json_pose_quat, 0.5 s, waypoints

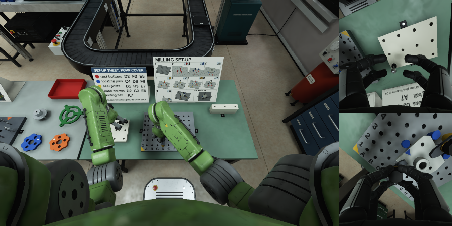R 372 36 94, 0 0 -100, 77 -64 0, 7, tips 19 -11 146, 18 13 145, -18 11 146, -18 -10 146. L 426 300 120, 0 0 -100, 34 94 0, 34, tips 19 25 131, 18 -25 130, -18 -26 131, -18 25 131. Base. Head 0 60. Camera 98 0 814, 50 0 -87, 0 -100 0
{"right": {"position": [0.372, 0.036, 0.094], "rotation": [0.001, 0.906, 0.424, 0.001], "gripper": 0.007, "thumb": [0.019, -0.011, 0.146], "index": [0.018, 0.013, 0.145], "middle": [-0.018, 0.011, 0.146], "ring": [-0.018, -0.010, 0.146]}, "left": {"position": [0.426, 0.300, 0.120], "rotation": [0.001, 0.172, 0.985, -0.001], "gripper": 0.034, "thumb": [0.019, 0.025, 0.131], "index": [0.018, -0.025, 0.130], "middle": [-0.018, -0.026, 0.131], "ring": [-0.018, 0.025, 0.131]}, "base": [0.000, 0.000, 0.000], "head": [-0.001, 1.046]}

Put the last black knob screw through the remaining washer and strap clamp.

{"right": {"position": [0.373, 0.036, 0.093], "rotation": [0.000, 0.991, -0.131, -0.001], "gripper": 0.000, "thumb": [0.017, 0.002, 0.140], "index": [0.021, -0.007, 0.136], "middle": [-0.015, -0.005, 0.138], "ring": [-0.015, 0.009, 0.137]}, "left": {"position": [0.427, 0.300, 0.120], "rotation": [0.002, 0.172, 0.985, -0.002], "thumb": [0.018, 0.025, 0.131], "index": [0.018, -0.025, 0.131]}, "head": [-0.001, 1.045]}
